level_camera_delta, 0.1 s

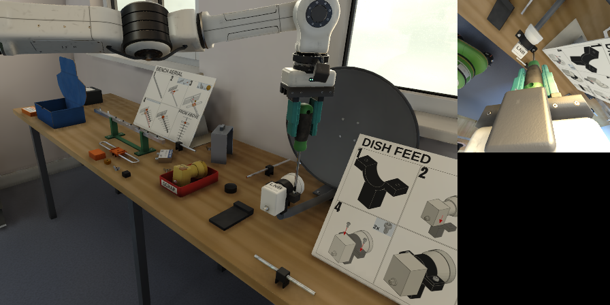R 159 229 667, 0 100 0, 98 0 20, 33. Base. Camera 526, 1 39 92, 100 -2 0

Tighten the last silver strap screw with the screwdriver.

R499504500500512500467 B500500500
